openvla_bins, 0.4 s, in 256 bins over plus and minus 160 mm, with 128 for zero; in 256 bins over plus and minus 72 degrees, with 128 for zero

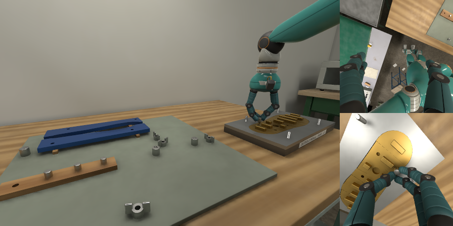R 312 11 569, 1 96 28, -97 -6 25, 0, tips 0 -10 145, 12 13 147, -12 2 145. L -387 -190 -239, 0 96 28, 70 -20 69, 126, tips 0 75 145, 12 -74 147, -12 -74 147. Base. Head -46 16. Camera 1068, 0 -96 -28

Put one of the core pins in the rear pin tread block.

128 132 131 128 128 128 0 128 128 128 128 128 128 128 128 128 128 128 128 128 128 128 255 128 128 128 128 128 128 128 128 128 128 128 128 128 128
